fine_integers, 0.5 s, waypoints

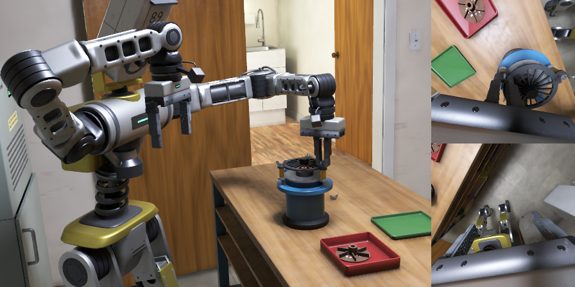R 296 -171 1224, 0 0 -100, 0 -100 0, 110. L 500 262 1054, 1 0 -100, -99 13 -1, 12. Base. Camera 910 -1142 1497, -45 86 -25, 89 45 -6
29583,-17066,122368,-31410,5,6,11000,49984,26211,105425,-20666,23565,-9,1249,0,0,0

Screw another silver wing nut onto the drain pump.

29548,-17073,122316,-31412,11,12,11000,49901,26155,105276,-20569,23675,-3,3449,-4,-3,1
